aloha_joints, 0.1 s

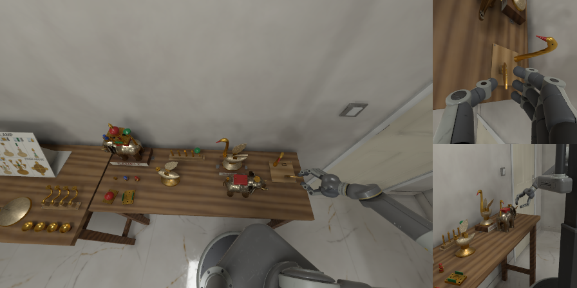R joints 54 81 52 100 -30 39 -70, 580 84 908, 4 72 -69, 63 52 58, 30, tips 0 -28 176, 30 25 178, 0 26 178, -30 26 178. Torso joints 920. Base. Head 43 56. Camera -8 205 1777, 41 38 -83, 68 -73 0
[0.943, 1.414, 0.913, 1.752, -0.524, 0.678, -1.224, 0.20, 0.000, -0.028, 0.176, 0.030, 0.025, 0.178, 0.000, 0.026, 0.178, -0.030, 0.026, 0.178, 0.920, 0.000, 0.000, 0.000, 0.751, 0.979]

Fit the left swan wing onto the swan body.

[0.936, 1.420, 0.910, 1.748, -0.524, 0.670, -1.221, 0.20, 0.000, -0.027, 0.176, 0.030, 0.025, 0.178, 0.000, 0.026, 0.178, -0.030, 0.025, 0.178, 0.920, 0.000, 0.000, 0.000, 0.751, 0.979]
